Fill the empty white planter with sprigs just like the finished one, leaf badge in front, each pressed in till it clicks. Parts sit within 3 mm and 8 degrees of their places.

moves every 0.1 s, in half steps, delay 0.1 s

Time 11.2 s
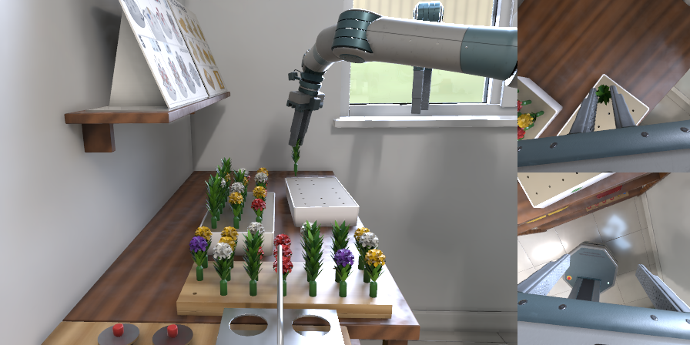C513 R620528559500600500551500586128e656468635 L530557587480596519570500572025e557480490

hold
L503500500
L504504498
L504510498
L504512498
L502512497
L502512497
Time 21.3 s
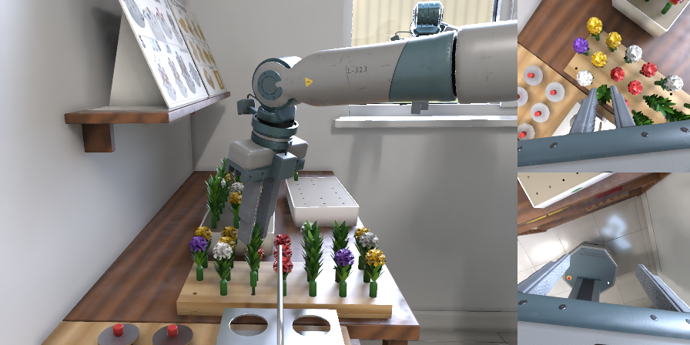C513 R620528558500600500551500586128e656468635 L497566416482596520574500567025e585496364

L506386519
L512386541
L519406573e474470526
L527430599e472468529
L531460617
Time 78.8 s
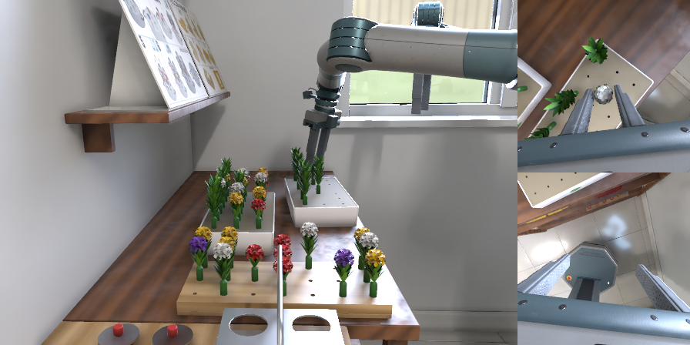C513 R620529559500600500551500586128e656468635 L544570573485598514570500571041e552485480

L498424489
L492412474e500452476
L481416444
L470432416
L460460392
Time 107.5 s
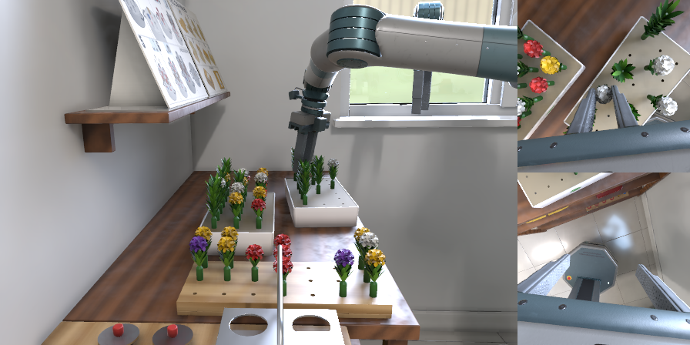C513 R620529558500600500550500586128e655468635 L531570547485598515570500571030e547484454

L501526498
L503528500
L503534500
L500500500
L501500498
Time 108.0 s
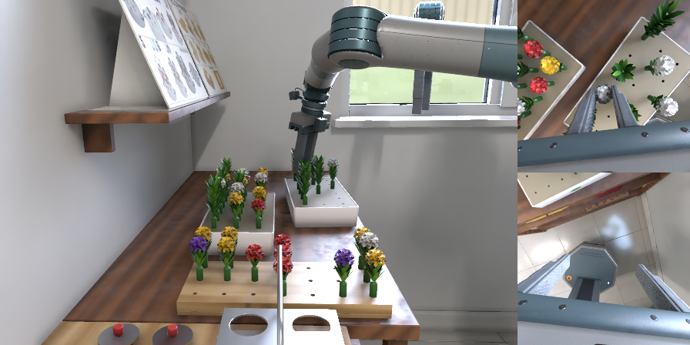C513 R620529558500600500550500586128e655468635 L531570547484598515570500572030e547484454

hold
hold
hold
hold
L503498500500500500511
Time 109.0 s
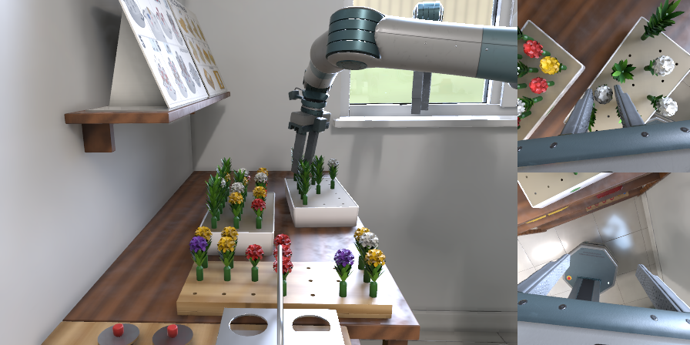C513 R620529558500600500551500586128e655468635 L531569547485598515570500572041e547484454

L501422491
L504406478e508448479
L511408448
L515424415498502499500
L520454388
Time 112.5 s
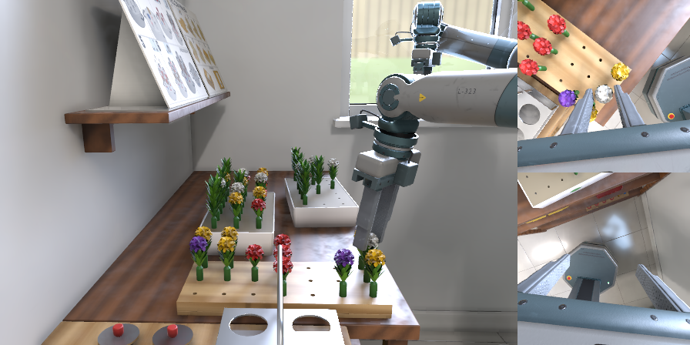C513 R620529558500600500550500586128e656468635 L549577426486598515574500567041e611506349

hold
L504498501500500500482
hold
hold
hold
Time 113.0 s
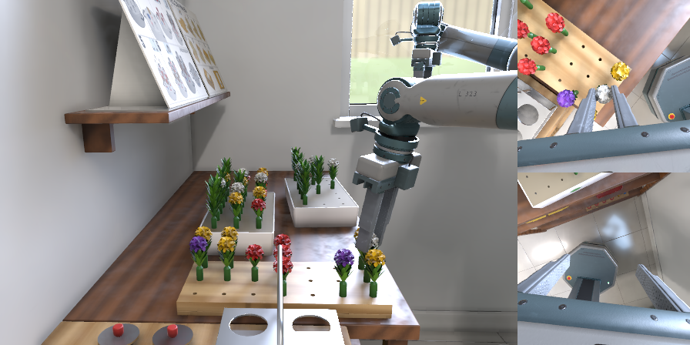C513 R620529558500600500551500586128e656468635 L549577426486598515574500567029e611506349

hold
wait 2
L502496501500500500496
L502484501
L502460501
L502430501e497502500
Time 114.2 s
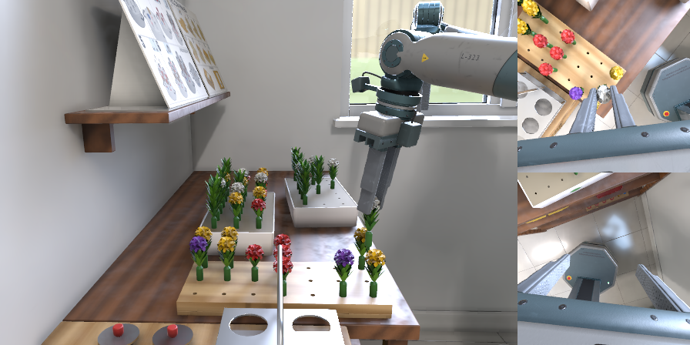C513 R620529558500600500551500586128e656468635 L549557427486598516574500567025e609506349

L499434600
L497462619500498500500
L497484626
L497498629502498501500e405444576
L497504629502498501500e406440588
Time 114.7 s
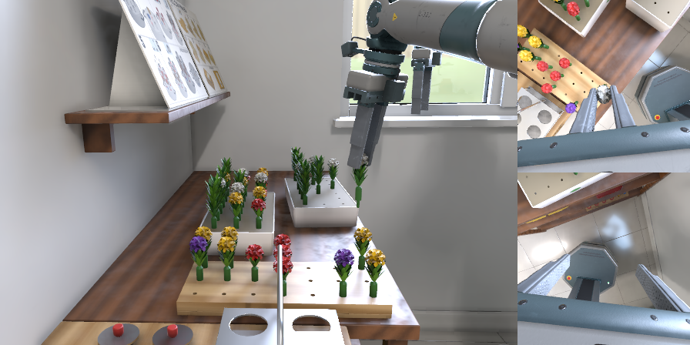C513 R620529558500600500551500586128e656468635 L548544448486598514573500568025e589494361

L497506629
L499508630502498501500
L499508630502498501500
L497508629502496501500
L497506629
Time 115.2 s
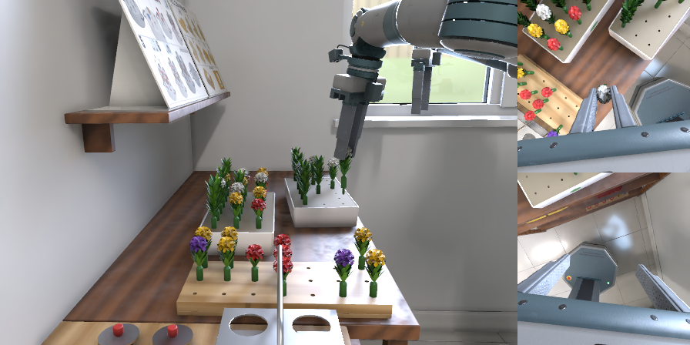C513 R620529558500600500550500586128e655468635 L547546476486598514572501569025e569482383

L497508629e437472627
L499508630502498501500e445472626
L497508629e453476629
L497506629502498501500
L497508629502498501500
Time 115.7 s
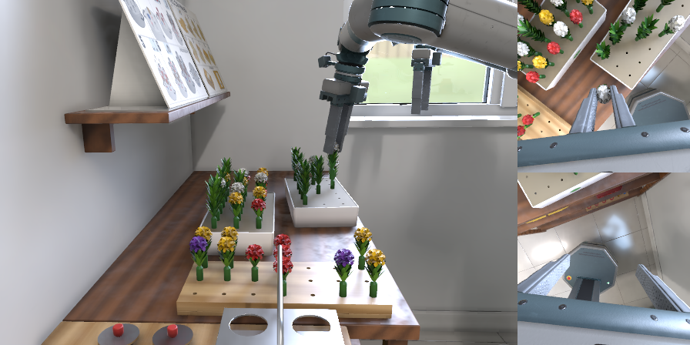C513 R620529558500600500550500586128e655468635 L545548505485598514571501571025e555475411

L497512629
L499528610502498501500
L499552579e485524585
L500564544e489530552
L500560517
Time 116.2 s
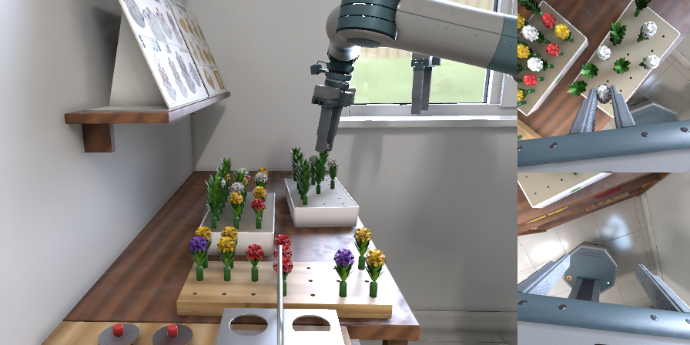C513 R620529559500600500550500586128e655468635 L544553531485598514570501572025e549476438

L502542504
L501522498
hold
hold
L503498500500500500504
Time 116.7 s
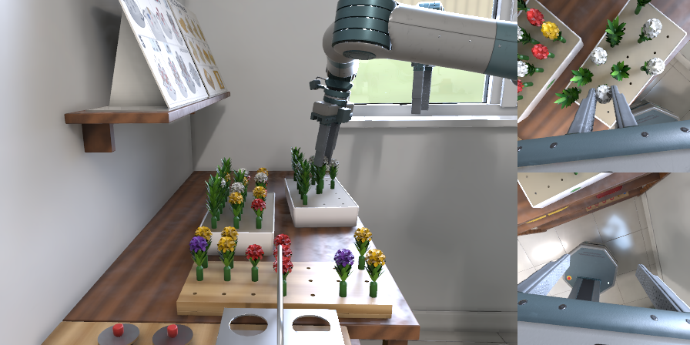C513 R620529558500600500550500586128e655468635 L544562534485598514570500572029e548480441

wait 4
L503500500
L501504498
L501510498
L501512498
L501512498
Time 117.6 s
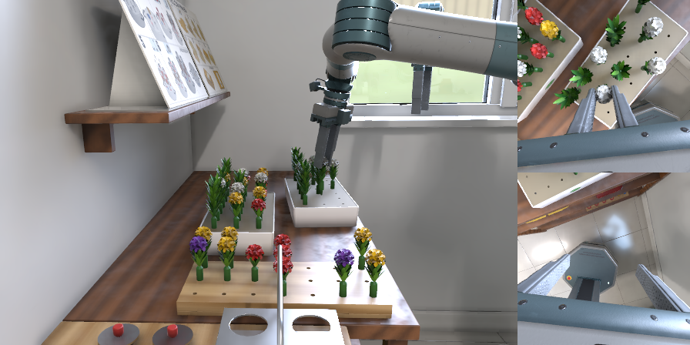C513 R620529558500600500551500586128e655468635 L544564533485598514570500572030e548481441

L503512500
L503512500
L503512500
L503512500
L503512500
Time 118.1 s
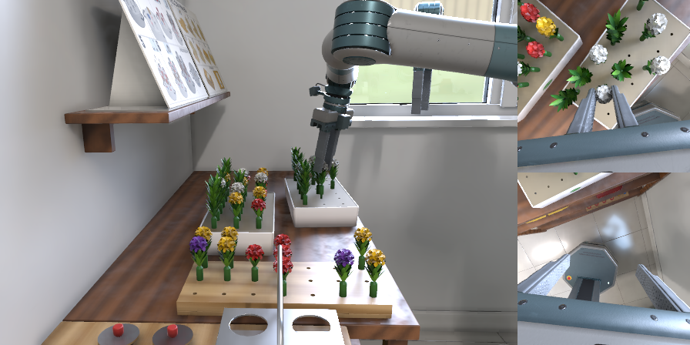C513 R620529558500600500551500586128e655468635 L544567533485598514570500572030e547483441

L503512500
L503512500
L503512500
L503512500
L501512498
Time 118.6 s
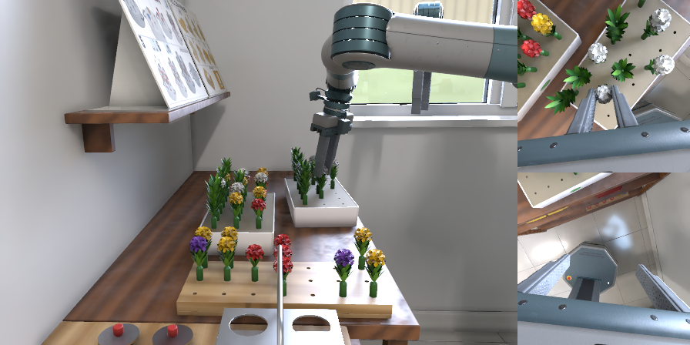C513 R620529558500600500551500586128e655468635 L544570533485598514570500572030e547484441

L501516498
L501522498
L501526498
L501530498500500497490
L502534497
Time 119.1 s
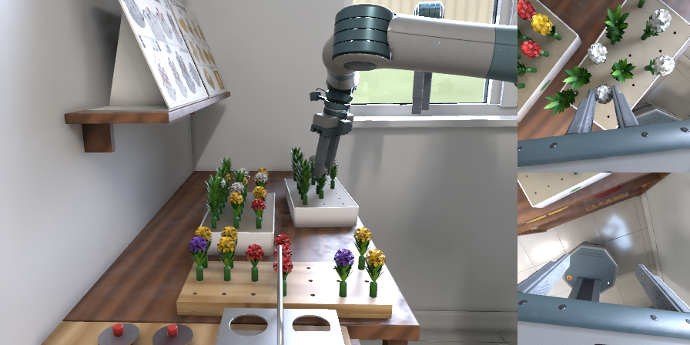C513 R620529558500600500551500586128e655468635 L544570534484598515570500572031e547485441

L500500500500500500500
L501500498498500499500
hold
hold
hold
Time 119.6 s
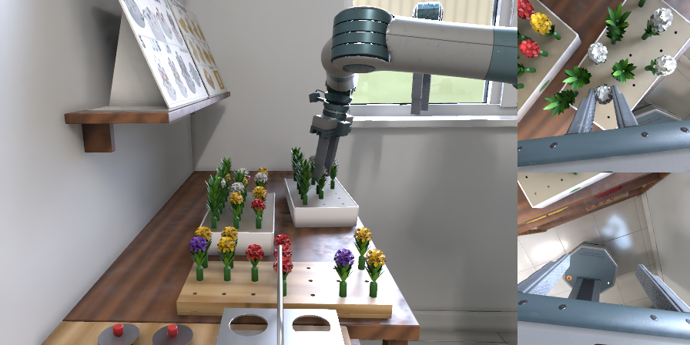C513 R620529558500600500551500586128e655468635 L544571534485598515570500572030e547486441

hold
L504498498498500499511
hold
L504496498
L503494500
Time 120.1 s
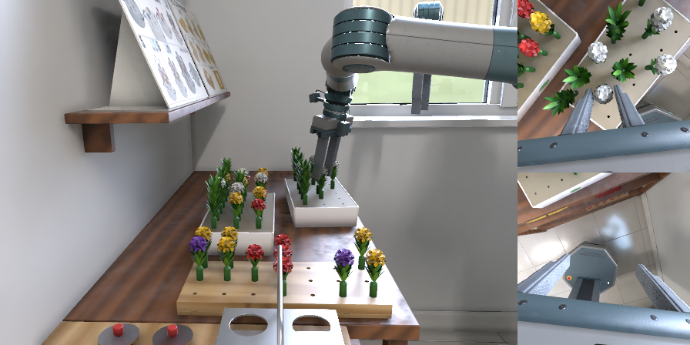C513 R620529558500600500551500586128e655468635 L544571533485598515570500572041e547486441

L503488500
L503470500
L501448498
L494422488
L482408474e510454470
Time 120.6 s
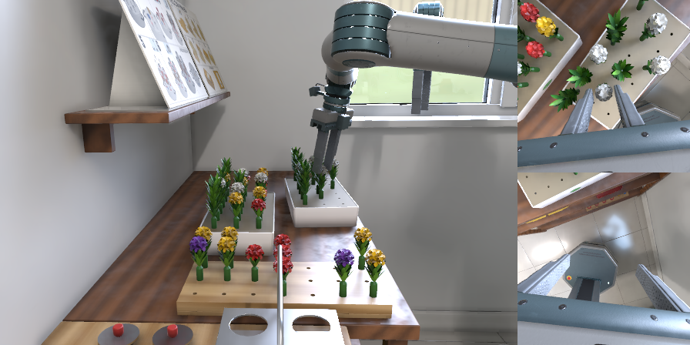C513 R620529558500600500550500586128e655468635 L544565533485598515570500572041e547484440

L462418447500496500500e512462447
L441440422500490500500e513480428
L426472401500484500500e514500416
R501500498 L418494395500478500500e515512415
L417508393500474500500e516518420
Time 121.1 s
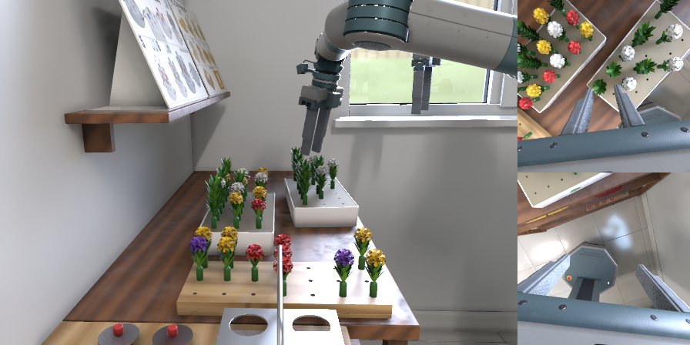C513 R620529558500600500550500586128e655468635 L532551519484598514565500576041e550477427

L417514393498472499500e516522427
L417514393499472502500e517522433
L419516394499470502500e518520439
L419516394499468502500e517520446
L417516393499466502500e516516455
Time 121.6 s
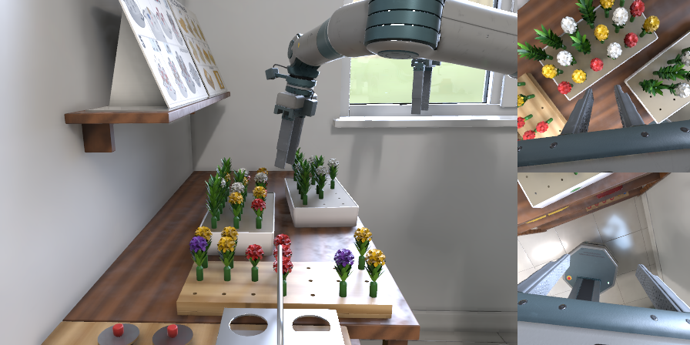C513 R620529558500600500551500586128e655468635 L514555495482598510547499588041e554481409

L417514393499468502500
L417514393499468502500
L419514394499468502500
L418514395499470502500
L418514395499472502500e504512488
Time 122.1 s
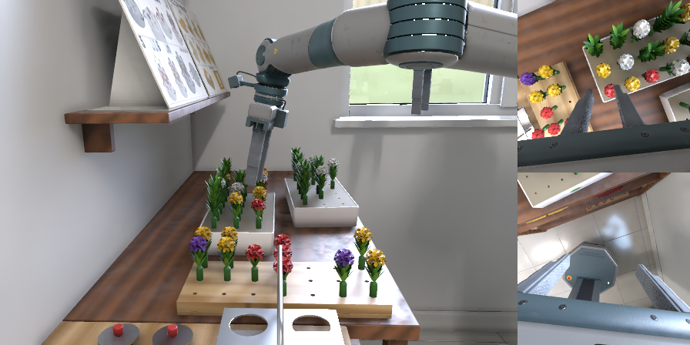C513 R620529558500600500551500586128e655468635 L495559471480598505524500597041e558485399

L418514395499476502500e502510494
L419516394499478502500e501508498
L423520399499482502500
L439536418499488502500
L457552444
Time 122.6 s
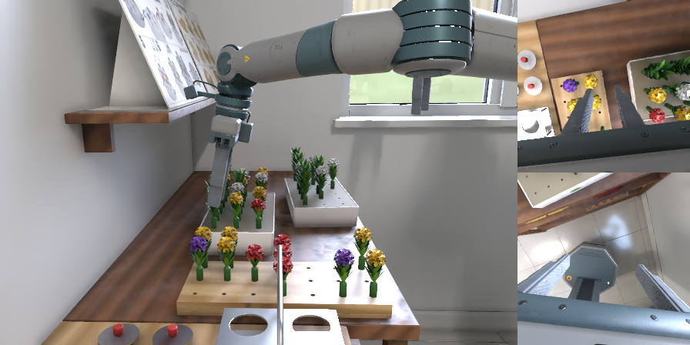C513 R620529558500600500551500586128e656468635 L476563447480598502507500600041e559488397

L478544472
L493522490
hold
hold
L503496500
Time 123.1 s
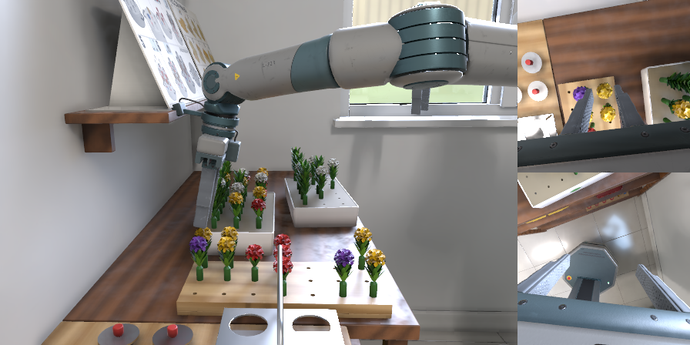C513 R620529558500600500551500586128e656468635 L472571442479598501505500600041e558492397

L503500500
L502520501
L499542504
L499548504
L502540504
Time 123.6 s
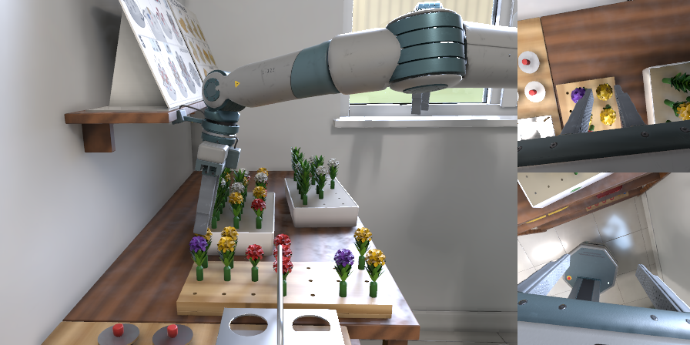C513 R620529558500600500551500586128e656468635 L472575442479598501505500600041e558493398

L503522502
L504508501
hold
L503496500500500500482
hold
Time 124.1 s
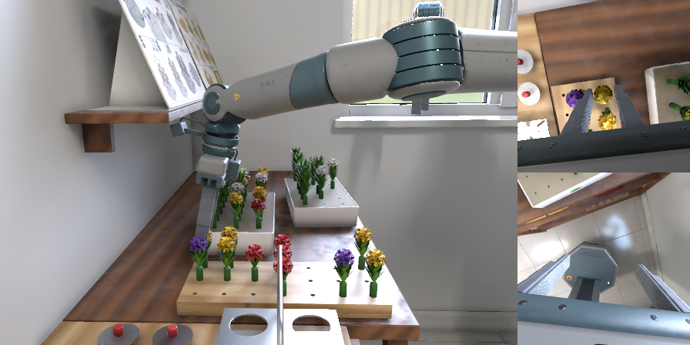C513 R620529558500600500550500586128e656468635 L472580442479598501505500600041e558496399

hold
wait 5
L503496502
hold
hold
L503470502e499486504
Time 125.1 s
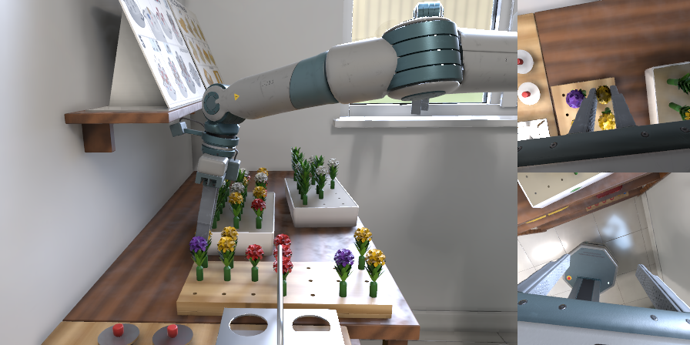C513 R620529558500600500551500586128e656468635 L472580442480598501505500600026e557496399

L503442502e502474501
L503412502e503466500
L505396504e506462499
L512386514e502458504
L522384531e502456507
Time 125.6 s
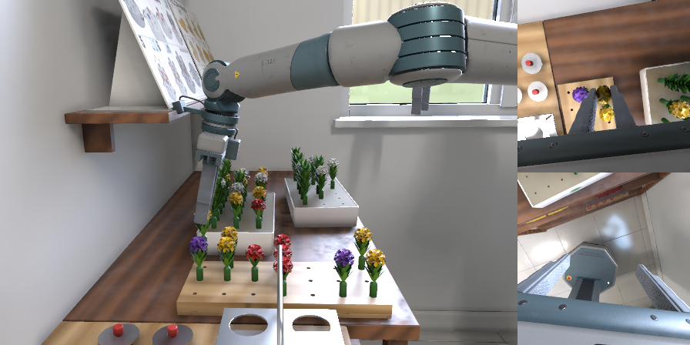C513 R620529558500600500550500586128e656468635 L472567443479598501505500600026e558490398

L538398557500502500500e498460513
L550416581500504500500e496464519
L560442598500508500500e491472526
L565462607500510500500e490476530
L569476610501514498500
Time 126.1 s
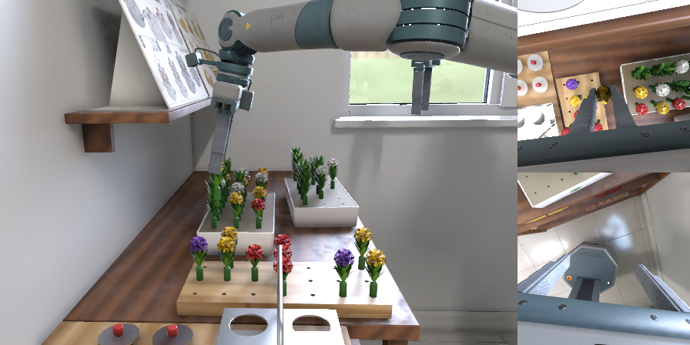C513 R620529558500600500551500586128e656468635 L479547456479598501507500600026e559481399

L570482611501516498500
L569484612501518498500
L571484613500518500500
L571486613500518500500e480484557
L571484613500520500500e481478563
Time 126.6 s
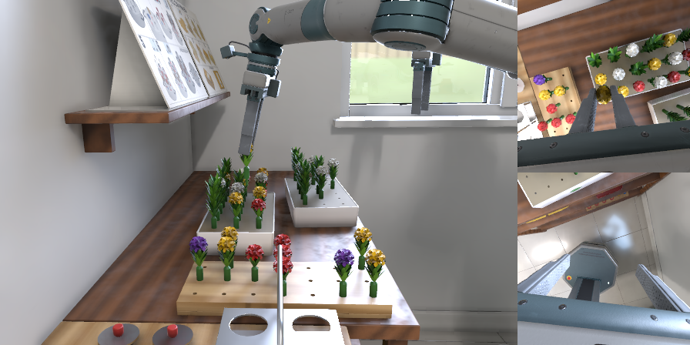C513 R620529558500600500551500586128e656468635 L494543481479598504519500598026e556478407

L568484614501520498500e482478569
L569484612501522498500e483482571
L569486612501522498500e483484577
L569486612500522500500e484486583
L571486613500522500500e488486585
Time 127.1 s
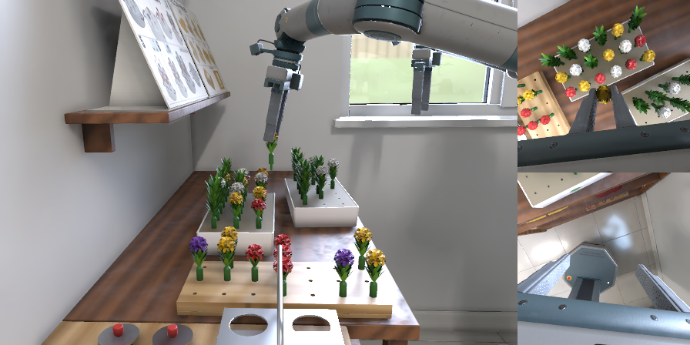C513 R620529558500600500550500586128e655468635 L509540506480598507534500594026e552473421

L571486613500522500500e490486589
L571486613500522500500e493486591
L569486612500522500500e496488594
L569486612503522500500e499490596
L569484612503520500500e504488597
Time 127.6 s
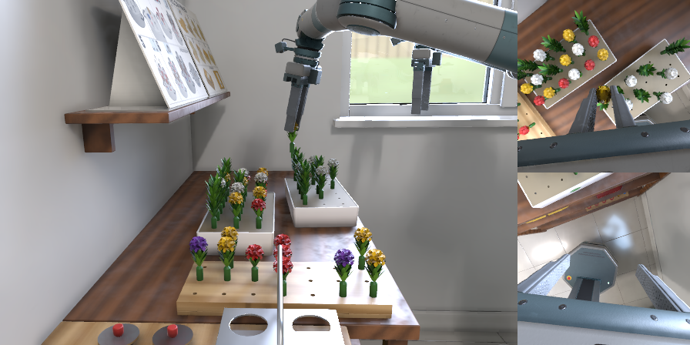C513 R620529558500600500551500586128e655468635 L524537531482598510550501587026e550469441

L570484611503520500500
L570484611500518500500
L569486612500518500500
L569488612500516500500e521494610
L569494612502514501500e527494609
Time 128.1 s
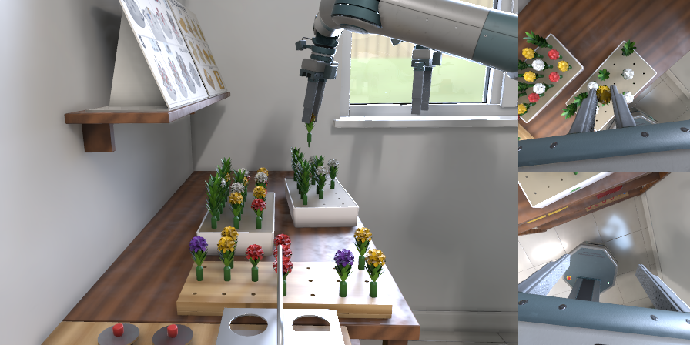C513 R620529558500600500551500586128e655468635 L539534556484598512562500578026e552467463

L569502610502512501500
L563524603502510501500
L557550591
L542584568502504501500
L527604542e505562548
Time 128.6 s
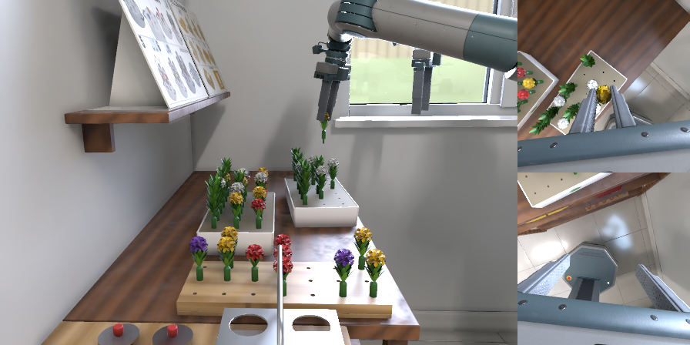C513 R620529559500600500550500586128e655468635 L553538581485598514569501572026e558468486

L513610517e497562525
L505602504e493558512
L502582497e494550508
L502560497e497536508
L502534497e498524503
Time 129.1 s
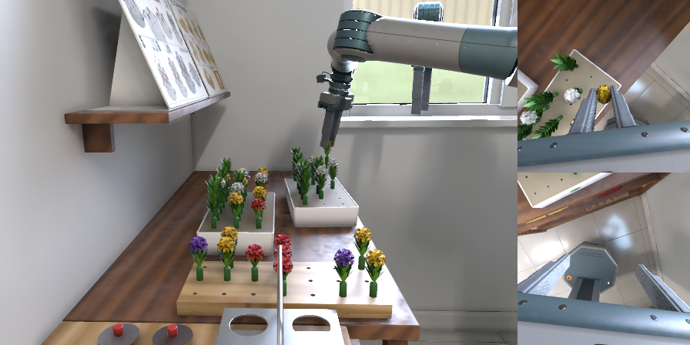C513 R620529559500600500550500586128e655468635 L556560586485598514570500572026e558480493

hold
hold
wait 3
L500498497
L498498496
hold
